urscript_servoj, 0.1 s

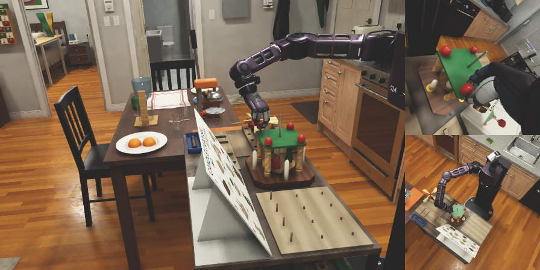R joints 94 33 -109 64 136 -79 -98, 526 -137 174, 2 -4 -100, -50 87 -5, 16, tips 12 23 105, 20 53 106, 6 50 105, -9 36 47, -18 35 43. Torso joints 754. Base. Camera 792 913 617, -5 -91 -40, -100 8 -5
servoj([1.6400, 0.5721, -1.9074, 1.1192, 2.3688, -1.3749, -1.7129])
rq_move(203)
set_thumb([0.012, 0.023, 0.105])
set_index([0.020, 0.053, 0.106])
set_middle([0.006, 0.050, 0.105])
set_ring([-0.009, 0.036, 0.047])
set_little([-0.018, 0.035, 0.043])
set_torso([0.754])
set_base([0.000, 0.000, 0.0000])

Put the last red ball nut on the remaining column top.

servoj([1.6384, 0.5718, -1.9075, 1.1173, 2.3678, -1.3745, -1.7148])
rq_move(250)
set_thumb([0.014, 0.035, 0.102])
set_index([0.019, 0.045, 0.103])
set_middle([0.005, 0.046, 0.103])
set_base([0.000, 0.000, 0.0001])
